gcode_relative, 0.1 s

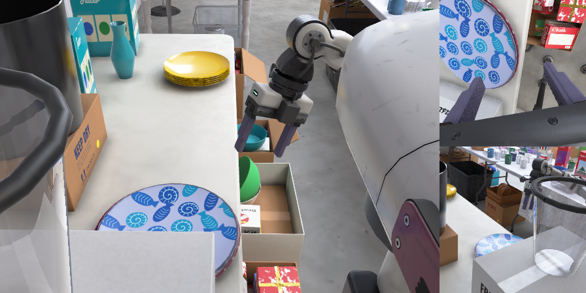R 547 228 182, -15 32 -94, 31 -88 -35, 80. Camera -80 298 630, 81 1 -58, 1 -100 0

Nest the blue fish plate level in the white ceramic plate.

M2
